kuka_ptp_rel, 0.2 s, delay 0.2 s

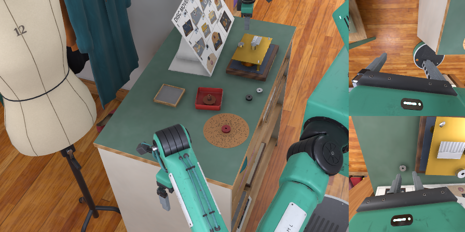R joints 110 56 -118 84 -78 80 0, 637 -443 83, -1 0 -100, -40 92 0, 31. L joints -51 84 79 125 104 -115 33, 348 488 224, 0 0 -100, 0 -100 0, 110. Torso joints 607. Base. Camera -75 965 1209, 44 -52 -73, -82 -57 -9

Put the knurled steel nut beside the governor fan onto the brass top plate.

R: PTP_REL {A1 -1.20, A2 -0.03, A3 -0.08, A4 -0.22, A5 -0.60, A6 -1.21, A7 -1.61}
